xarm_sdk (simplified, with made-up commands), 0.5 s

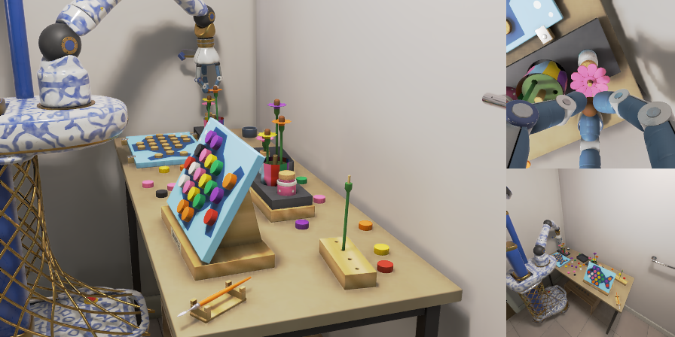R 537 307 168, 3 4 -100, 84 53 5, 9, tips 0 -13 146, 10 5 146, -11 6 146. Base. Camera 99 -1751 535, 27 92 -30, 96 -28 -1
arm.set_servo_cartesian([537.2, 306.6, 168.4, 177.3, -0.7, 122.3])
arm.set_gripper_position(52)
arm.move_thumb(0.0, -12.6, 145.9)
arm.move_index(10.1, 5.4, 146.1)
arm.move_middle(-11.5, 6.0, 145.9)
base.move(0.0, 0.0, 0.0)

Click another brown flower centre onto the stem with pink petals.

arm.set_servo_cartesian([536.2, 308.3, 157.1, 177.4, -0.9, 122.3])
arm.set_gripper_position(0)
arm.move_thumb(0.0, -0.7, 139.6)
arm.move_index(-5.6, -3.4, 136.5)
arm.move_middle(3.7, -2.7, 136.1)
